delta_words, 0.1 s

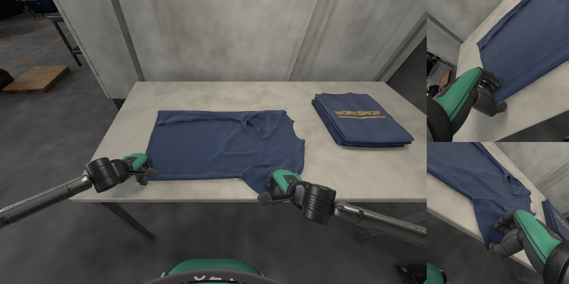R 200 531 241, 0 100 3, 0 -3 100, 39, tips 15 20 125, 21 74 125, 4 74 125, -13 74 122, -27 76 109. L -238 535 306, 0 100 3, -1 3 -100, 41, tips 15 -19 124, 21 -75 126, 4 -75 125, -12 -76 122, -28 -78 109. Base. Head 0 45. Camera 551, 0 76 65, 100 0 0

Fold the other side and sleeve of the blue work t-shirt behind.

R down 3 open 1t500500500i500500500m500500500r500500500l500500500 L down 3 close 1t500500500i500500500m500500500r500500500l500500500 E500500
